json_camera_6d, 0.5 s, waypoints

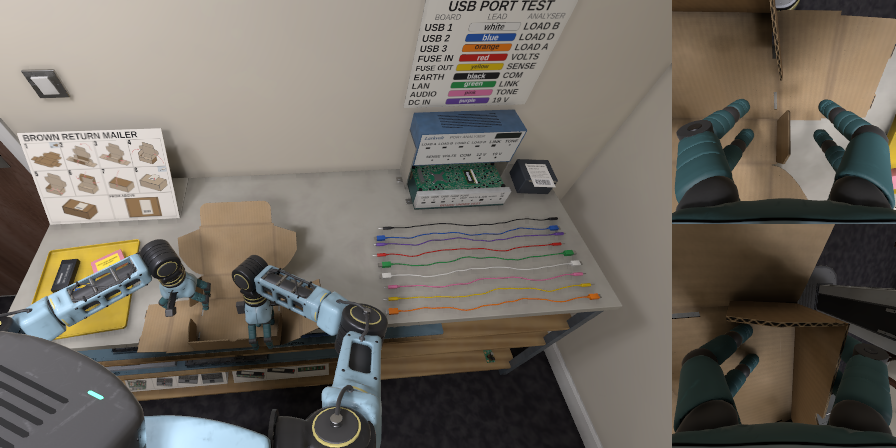R -195 297 981, 3 82 57, 9 57 -82, 61, tips 19 -39 131, 19 38 131, -19 39 131, -19 -37 131. L -396 210 979, -3 60 80, -100 5 -7, 69, tips 19 43 131, 19 -43 131, -19 -43 131, -19 43 131. Base. Camera 1849, 3 -60 -80
{"right": {"position": [-0.195, 0.297, 0.981], "rotation": [0.995, -0.075, 0.061, 0.093, 0.569, -0.817], "gripper": 0.061, "thumb": [0.019, -0.039, 0.131], "index": [0.019, 0.038, 0.131], "middle": [-0.019, 0.039, 0.131], "ring": [-0.019, -0.037, 0.131]}, "left": {"position": [-0.396, 0.210, 0.979], "rotation": [0.081, 0.800, -0.595, -0.996, 0.049, -0.071], "gripper": 0.069, "thumb": [0.019, 0.043, 0.131], "index": [0.019, -0.043, 0.131], "middle": [-0.019, -0.043, 0.131], "ring": [-0.019, 0.043, 0.131]}, "base": [0.000, 0.000, 0.000]}

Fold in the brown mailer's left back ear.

{"right": {"position": [-0.194, 0.302, 0.988], "rotation": [0.996, -0.078, 0.054, 0.088, 0.548, -0.832], "gripper": 0.060, "thumb": [0.018, -0.039, 0.132], "index": [0.019, 0.037, 0.132], "middle": [-0.019, 0.037, 0.132], "ring": [-0.019, -0.063, 0.129]}, "left": {"position": [-0.396, 0.213, 0.986], "rotation": [0.081, 0.800, -0.594, -0.996, 0.049, -0.070], "gripper": 0.070, "thumb": [0.019, 0.043, 0.131], "index": [0.019, -0.043, 0.131], "middle": [-0.019, -0.034, 0.131], "ring": [-0.019, 0.035, 0.131]}, "base": [0.000, 0.000, 0.000]}
